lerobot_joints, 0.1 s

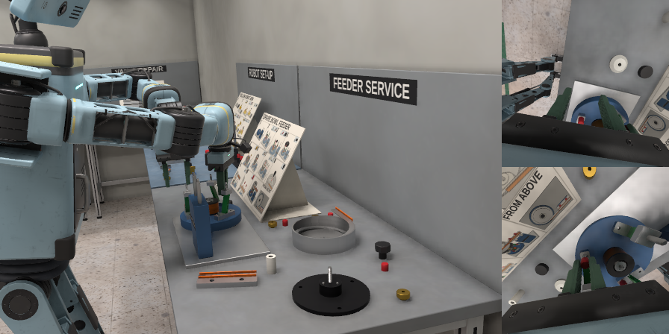R joints 83 -11 -87 57 -104 87 97, 449 120 95, -2 1 -100, -48 -88 1, 15. L joints 98 49 -107 128 80 -77 -9, 325 197 117, 0 0 -100, 100 2 0, 51. Torso joints 516. Base. Camera 219 -1196 494, 23 94 -24, 97 -25 -6
{"right_j1.pos": 83.1, "right_j2.pos": -11.4, "right_j3.pos": -87.0, "right_j4.pos": 57.5, "right_j5.pos": -104.2, "right_j6.pos": 87.3, "right_j7.pos": 97.2, "right_grip.pos": 14, "left_j1.pos": 98.4, "left_j2.pos": 49.4, "left_j3.pos": -107.0, "left_j4.pos": 128.2, "left_j5.pos": 80.0, "left_j6.pos": -76.6, "left_j7.pos": -9.0, "left_grip.pos": 46, "t1.pos": 515.5, "forward.pos": 0.0, "left.pos": 0.0, "turn_left.pos": 0.0}

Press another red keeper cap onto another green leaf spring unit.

{"right_j1.pos": 82.6, "right_j2.pos": -11.5, "right_j3.pos": -87.3, "right_j4.pos": 57.0, "right_j5.pos": -104.4, "right_j6.pos": 86.7, "right_j7.pos": 97.0, "right_grip.pos": 0, "left_j1.pos": 98.4, "left_j2.pos": 49.4, "left_j3.pos": -107.0, "left_j4.pos": 128.2, "left_j5.pos": 80.0, "left_j6.pos": -76.6, "left_j7.pos": -9.0, "left_grip.pos": 46, "t1.pos": 515.6, "forward.pos": 0.0, "left.pos": 0.0, "turn_left.pos": 0.0}
